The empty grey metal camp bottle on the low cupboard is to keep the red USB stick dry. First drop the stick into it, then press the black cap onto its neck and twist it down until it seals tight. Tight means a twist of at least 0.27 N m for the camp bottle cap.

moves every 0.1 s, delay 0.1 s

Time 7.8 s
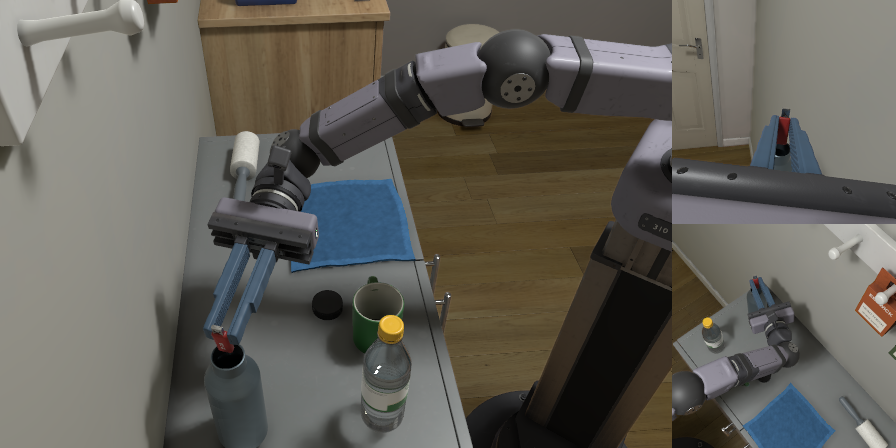C544 R468648359476517405403500525017e552600423

R500510500
R500504500
hold
hold
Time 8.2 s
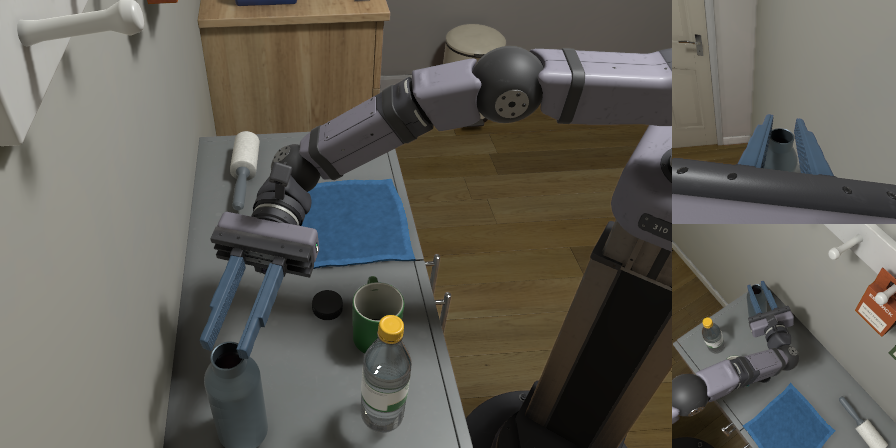C544 R468652359476517405403500525034e552602423

hold
hold
R502494505504498500532
R504489513508497500500
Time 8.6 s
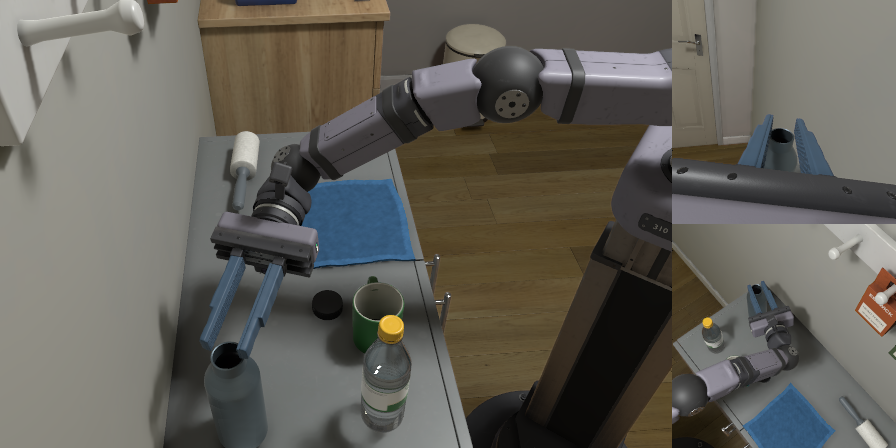C544 R469652359476518405403500524034e552601423

R507490530511495500500
R510496544514494499500
R511500553515494499500
R513504555515493499500
